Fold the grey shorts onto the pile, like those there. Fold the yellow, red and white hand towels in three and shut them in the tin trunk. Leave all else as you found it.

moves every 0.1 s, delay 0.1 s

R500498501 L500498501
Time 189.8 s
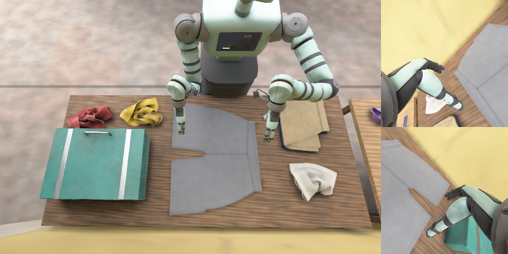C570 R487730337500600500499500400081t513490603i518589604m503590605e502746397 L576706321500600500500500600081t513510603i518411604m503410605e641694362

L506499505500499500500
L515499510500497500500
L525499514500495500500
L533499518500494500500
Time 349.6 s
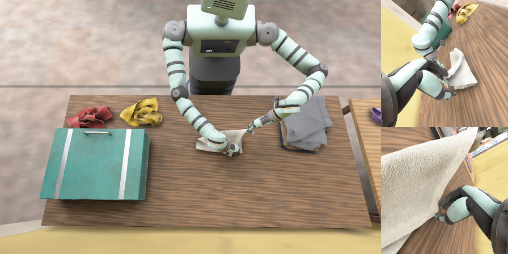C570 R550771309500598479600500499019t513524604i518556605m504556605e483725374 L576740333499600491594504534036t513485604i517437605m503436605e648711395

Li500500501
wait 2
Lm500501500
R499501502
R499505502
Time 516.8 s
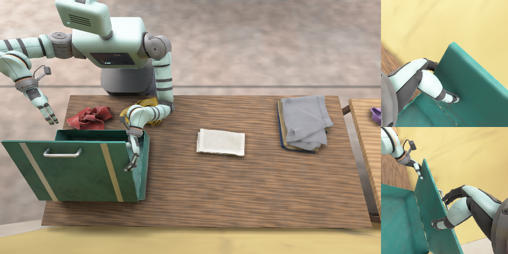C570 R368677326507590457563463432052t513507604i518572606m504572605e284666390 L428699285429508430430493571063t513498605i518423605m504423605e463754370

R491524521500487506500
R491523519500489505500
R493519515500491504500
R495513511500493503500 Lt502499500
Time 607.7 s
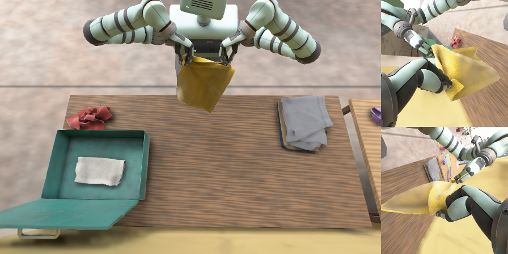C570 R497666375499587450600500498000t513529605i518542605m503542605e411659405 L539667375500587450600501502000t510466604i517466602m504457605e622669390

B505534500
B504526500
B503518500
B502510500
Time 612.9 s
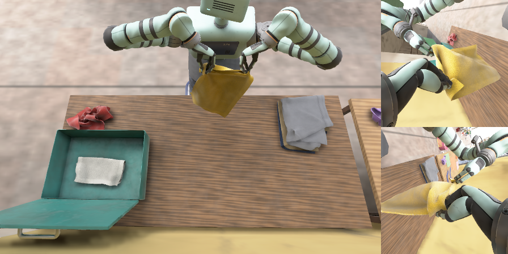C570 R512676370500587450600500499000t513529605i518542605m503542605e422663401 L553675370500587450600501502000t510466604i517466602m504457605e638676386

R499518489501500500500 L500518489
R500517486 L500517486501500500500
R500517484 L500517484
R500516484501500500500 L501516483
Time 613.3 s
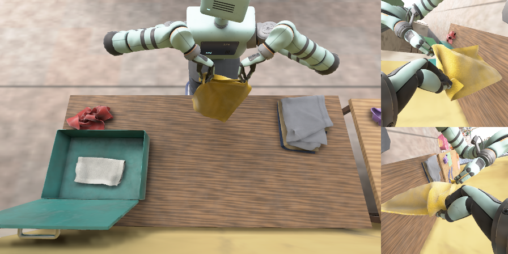C570 R512684365500587451600500499000t513529605i518542605m503542605e422668398 L553684364500587451600502502000t510466604i517466602m504457605e638683384

R500516484 L501516484501500500500
R500516484501499500500 L500516484
R500516484 L500516484501500500500e496520493
R500515484501500500500 L501515484
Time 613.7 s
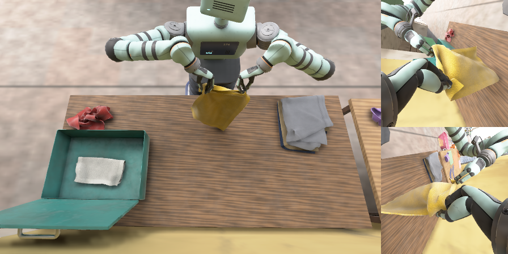C570 R512692357500588453600500500000t513529605i518542605m503542605e422673395 L553692357499588453600502502000t510466604i517466602m504457605e638691382

R500515484 L501515484
R500515484501500500500 L500516484501500500500
R500516484 L500516484
R500516484501500500500 L500516484
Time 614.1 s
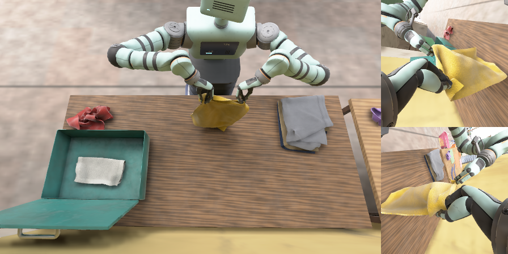C570 R512700349500589454600500500000t513529605i518542605m503542605e423678391 L553700349499589454600502502000t510466604i517466602m504457605e637698380

R500516485 L500516484501499500500
R500516485 L501516485
R499516485500500500500 L501516485500500500500
R500516486501500500500 L500516485500500500500
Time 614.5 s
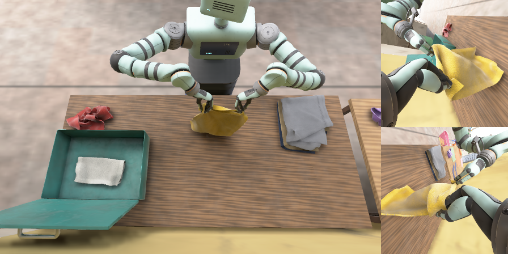C570 R512708341500589455600500500000t513529605i518542605m503542605e424683388 L553708341500590456600502503000t510466604i517466602m504457605e636705379

R500517485e505509493 L500517485501500500500
R500517485501500500500 L500517485
R500516485 L500516485e493518497
R500515484 L501516484501500500500
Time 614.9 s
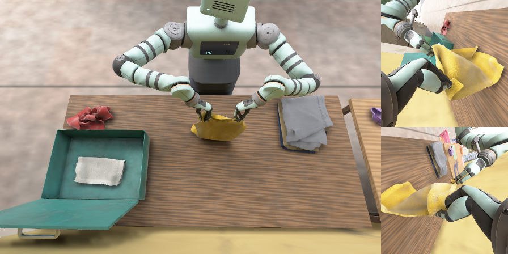C570 R512716334500590457600500500000t513529605i518542605m503542605e426687385 L553716334500590457600502502000t510466604i517466602m504457605e633711378

R500515484500500500500 L501515484
R500514484 L500514483
R500513483500500500500 L500513483
R500512482 L500513482
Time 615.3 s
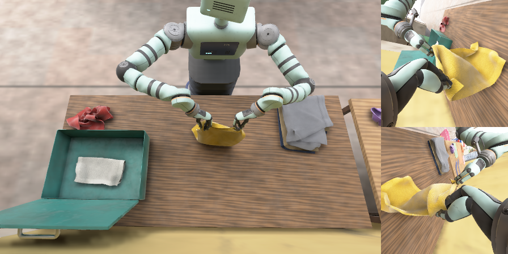C570 R512723326500591458600500500000t513529605i518542605m503542605e429692382 L553723326499591458600502502000t510466604i517466602m504457605e630716377

R500513481 L501512481
R500512481 L500512481
R500512481 L500512481
R500512481 L500512481
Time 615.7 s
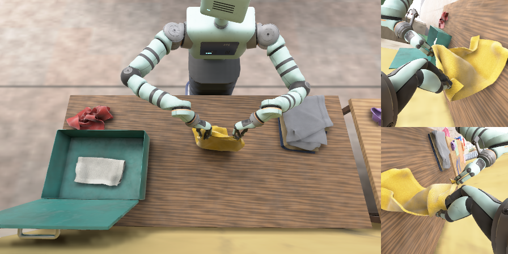C570 R512729317500591458600500500000t513529605i518542605m503542605e433697378 L553730317499591458600502502000t510466604i517466602m504457605e626720376

R500512482 L501512482
R500513483 L501513483
R500514483 L500514483
R500514483 L500514483
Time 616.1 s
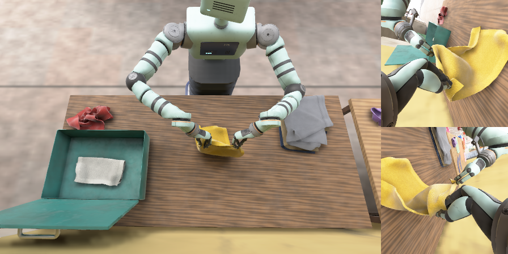C570 R512736309500591458600500500000t513529605i518542605m503542605e438702375 L553736309499591458600502502000t510466604i517466602m504457605e622723374

R500514484 L500515483
R500515484 L500515484
R500514485 L500514485
R500512487 L501512487
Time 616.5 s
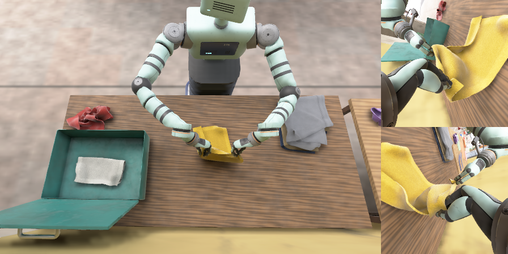C570 R512744301500591458600500500000t513529605i518542605m503542605e443707373 L553743301499591458600502502000t510466604i517466602m504457605e616725373

R500510490 L501510490
R500507494 L500507493
R500503498
L500499501
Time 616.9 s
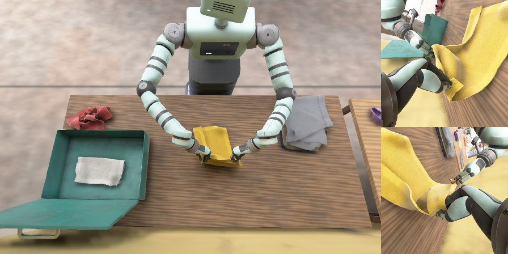C570 R512748296500591458600500500000t513529605i518542605m503542605e446709372 L553748296499591458600502502000t510466604i517466602m504457605e614726372

hold
hold
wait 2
L500498501
L500497501
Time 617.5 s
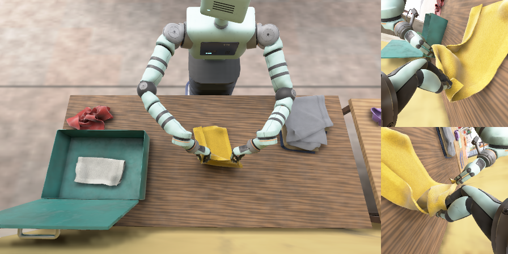C570 R512748296500591458600500500000t513529605i518542605m503542605e446710372 L553748296500591458600502502000t510466604i517466602m504457605e613726372

hold
L501498501
hold
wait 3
R500491507498500500500 L500492507
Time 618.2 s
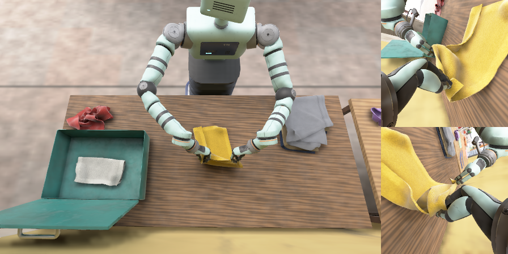C570 R512748296500591458600500500000t513529605i518542605m503542605e446710372 L553748296499591458600502502000t510466604i517466602m504457605e613726372

R500485514495500500500e487491505 L500485514
R500479520493500500500 L501479519500499500500
R500475524492500500500 L501475522501499500500
R500475525492500500500 L501475523
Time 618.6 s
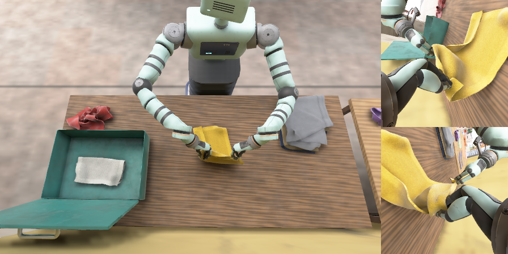C570 R512741302499587450600500499000t513529605i518542605m503542605e438704376 L553741302500591458600501503000t510466604i517466602m504457605e619724373

R500475523492500500500 L500475523501500500500
R500475523491499500500 L500474523
R500474523491499500500t505535481 L500474523501500500500
R500474523492500499500 L500474523502500500500e506490500
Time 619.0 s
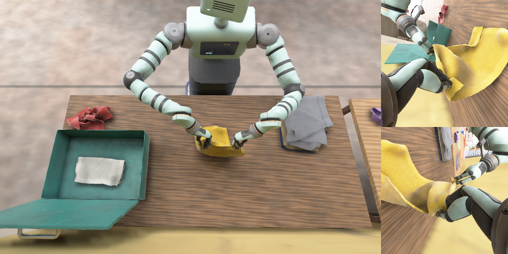C570 R512732310499580440600500499000t513529605i518541605m503542605e432700379 L553732310500591458600501503000t510466604i517466602m504457605e623720374

R500475523493500500500 L500473523
R500475523493499500500 L500473523
R500474523493499500500 L500474522501500500500
R500475522493500500500 L500474523502500500500
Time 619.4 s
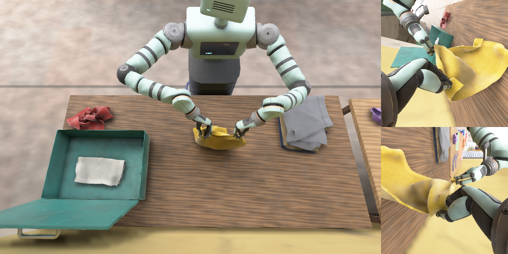C570 R512720321500571430600500499000t513529605i518541605m503542605e425694385 L553720321500592460600501503000t510466604i517466602m504457605e628712375

R500475522492500500500 L500473523
R500475522492500500500 L500473523502500500500
R500475522493500500500 L500473523
R500475521493500500500 L500474523502501500500
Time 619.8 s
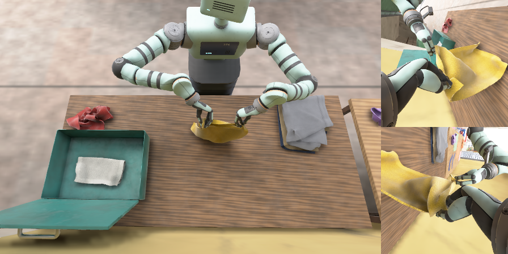C570 R512709330499563422600500499000t513529605i518541605m503542605e421689389 L553709331501593462600501504000t510466604i517466602m504457605e631704376

R500475522492500500500 L500474523
R500475522492500500500 L500474522502500500500
R500475522493500500500 L500474523502500500500
R501475521493499500500 L500474523502500500500
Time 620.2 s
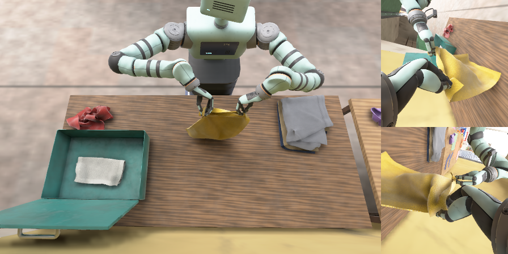C570 R512699338499554416600500499000t513529605i518541605m503542605e420685392 L553699339500593464600501503000t510466604i517466602m504457605e632697377

R500475521492499500500 L500474522502500500500
R500474520492500500500 L500474522502500501500
R500474519493500500500 L500473522502500501500
R500474519494500500500 L500473521503500500500
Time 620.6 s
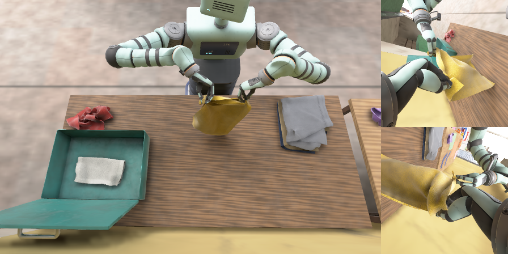C570 R512687348499543410600500499000t513529605i518541605m503542605e418678396 L553687350500594467600501503000t510466604i517466602m504457605e633685380

R500474519494500500500 L500473520503500500500
R500475517494500500500 L500474519503500500500
R501477515494500500500 L500476518
R501481512496500500500 L500481514502500500500
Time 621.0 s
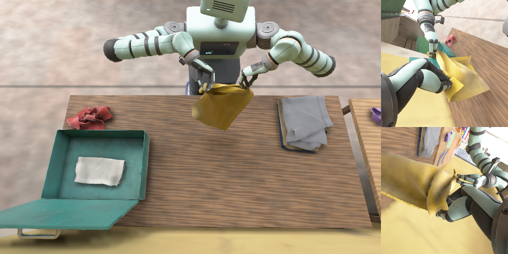C570 R512676355499535406600500499000t513529604i518541605m503542605e418672399 L553676359500596471600501503000t510466604i517466602m504457605e633676382

R500486508497500500500 L501486510
R500492504 L500492506
hold
hold
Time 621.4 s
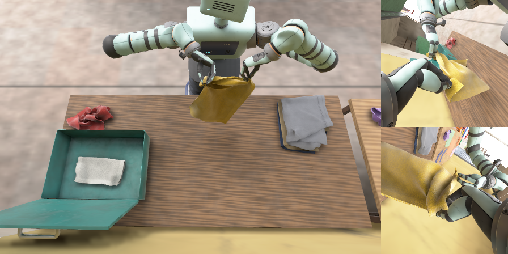C570 R512671358499531405600500499000t513529605i518541605m503542605e419671400 L553671362500596472600501504000t510466604i517466602m504457605e632673383

hold
hold
hold
hold
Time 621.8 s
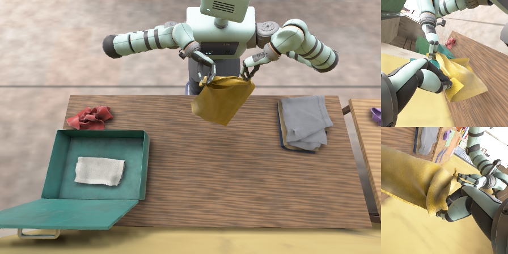C570 R512672357499531405600500499000t513529604i518541605m503542605e419671400 L553671362500596472600501503000t510466604i517466602m504457605e632673383

hold
hold
hold
hold
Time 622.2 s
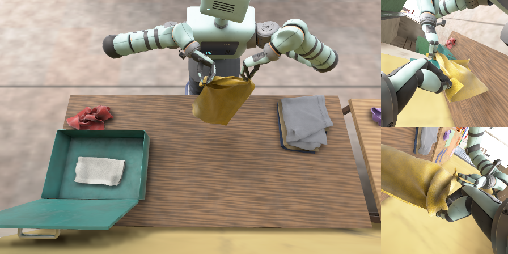C570 R512672357499531405600500499000t513529605i518541605m503542605e419671400 L553671362500596472600501503000t510466604i517466602m504457605e632673383

hold
hold
hold
hold
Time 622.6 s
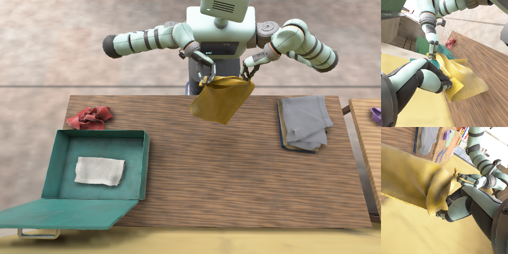C570 R512672357499531405600500499000t513529605i518541605m503542605e419671400 L553671362500596472600501503000t510466604i517466602m504457605e632673383

hold
hold
hold
hold
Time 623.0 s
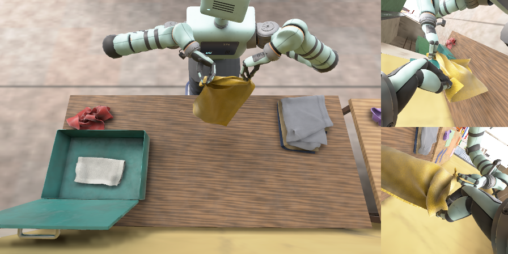C570 R512672357499531405600500499000t513529605i518541605m503542605e419671400 L553671362500596472600501503000t510466604i517466602m504457605e632673383

hold
hold
hold
hold
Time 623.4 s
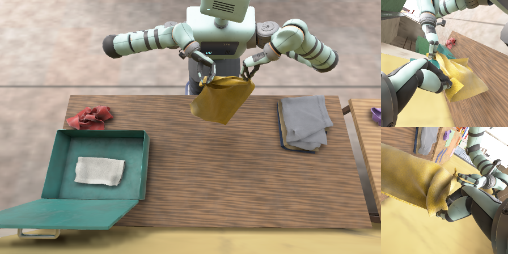C570 R512672357499531405600500499000t513529604i518541605m503542605e419671400 L553671362500596472600501503000t510466604i517466602m504457605e632673383

hold
hold
hold
hold
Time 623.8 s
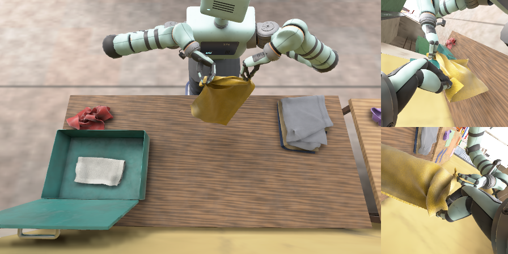C570 R512672357499531405600500499000t513529605i518541605m503542605e419671400 L553671362500596472600501503000t510466604i517466602m504457605e632673383

hold
hold
hold
hold
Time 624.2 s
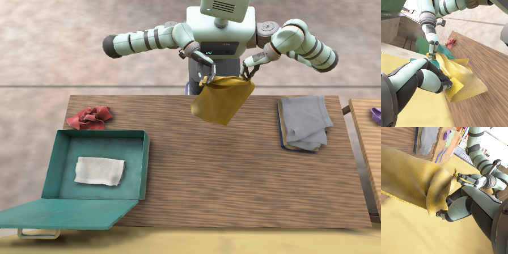C570 R512672357499531405600500499000t513529604i518541605m503542605e419671400 L553671362500596472600501503000t510466604i517466602m504457605e632673383

hold
hold
R500506500 L501506499
R500515497501500500500 L501515496499500500500e502516494
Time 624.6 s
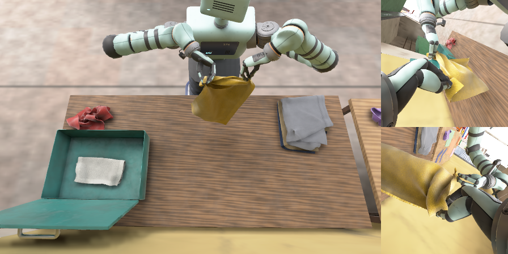C570 R512672357499531405600500499000t513529604i518541605m503542605e418671400 L553672362500596472600501503000t510466604i517466602m504457605e633674383

R500522493503500500500 L501522493
R500525491504500500500 L501525491499500500500
R501526490503499500500 L501526489498500500500
R501526489503499500500 L501526489498501500500
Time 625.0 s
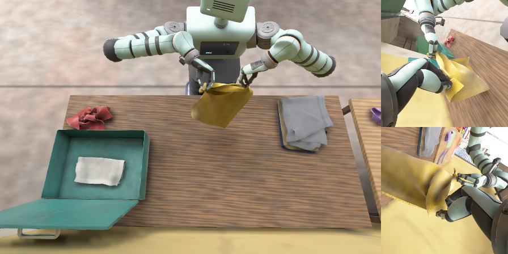C570 R512682354499535406600500499000t513529605i518541605m503542605e418677398 L553682358500596471600501503000t510466604i517466602m504457605e634683381

R500525487504500500500 L501525488498501500500
R500524486504500500500e500513494 L501524486
R500523484503500500500 L500523483499500500500
R500521482503500500500 L500522482498500500500
